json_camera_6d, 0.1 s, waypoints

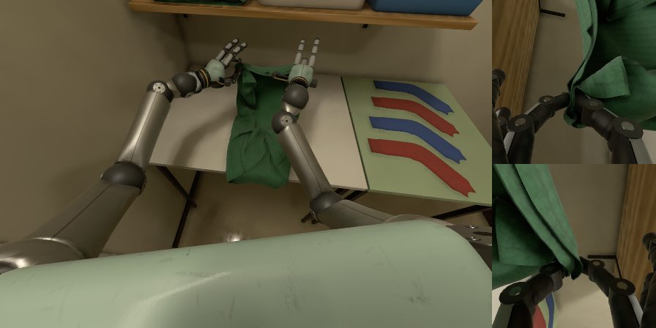R 216 -366 648, 30 -74 60, 3 -63 -78, 0, tips 0 -12 146, 23 77 145, 0 5 148, -23 86 142. L -24 -370 655, 77 -49 42, -2 63 77, 0, tips 0 8 146, 23 -77 145, 0 -10 147, -23 -79 145. Base. Head -6 59. Camera 1362, 0 -51 -86
{"right": {"position": [0.216, -0.366, 0.648], "rotation": [-0.954, -0.249, 0.168, 0.025, -0.625, -0.780], "gripper": 0.000, "thumb": [0.000, -0.012, 0.146], "index": [0.023, 0.077, 0.145], "middle": [0.000, 0.005, 0.148], "ring": [-0.023, 0.086, 0.142]}, "left": {"position": [-0.024, -0.370, 0.655], "rotation": [0.642, 0.603, -0.473, -0.022, 0.632, 0.775], "gripper": 0.000, "thumb": [0.000, 0.008, 0.146], "index": [0.023, -0.077, 0.145], "middle": [0.000, -0.010, 0.147], "ring": [-0.023, -0.079, 0.145]}, "base": [0.000, 0.000, 0.000], "head": [-0.110, 1.025]}

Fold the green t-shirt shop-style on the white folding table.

{"right": {"position": [0.215, -0.366, 0.647], "rotation": [-0.954, -0.248, 0.167, 0.026, -0.625, -0.781], "gripper": 0.000, "thumb": [0.000, 0.023, 0.122], "index": [0.023, 0.079, 0.145], "middle": [0.000, -0.043, 0.105], "ring": [-0.023, 0.089, 0.140]}, "left": {"position": [-0.024, -0.370, 0.653], "rotation": [0.646, 0.603, -0.468, -0.020, 0.627, 0.779], "gripper": 0.000, "thumb": [0.000, -0.028, 0.122], "index": [0.023, -0.077, 0.145], "middle": [0.000, 0.039, 0.108], "ring": [-0.023, -0.079, 0.145]}, "base": [-0.001, 0.000, 0.000], "head": [-0.110, 1.026]}
